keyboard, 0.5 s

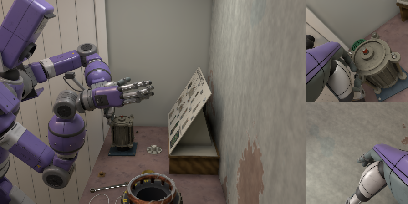R -49 258 861, 79 -18 59, 58 -10 -81, 96, tips 15 -12 123, 21 106 124, 4 106 125, -13 107 122. L -200 581 1279, 0 100 0, -5 0 -100, 8, tips 18 -30 107, 18 -64 108, 7 -43 74, -10 -40 66. Base. Camera 747, 0 35 94, 100 0 0

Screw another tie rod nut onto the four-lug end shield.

L> f3 w1 x4 thumb 0 2 0 index 1 8 0
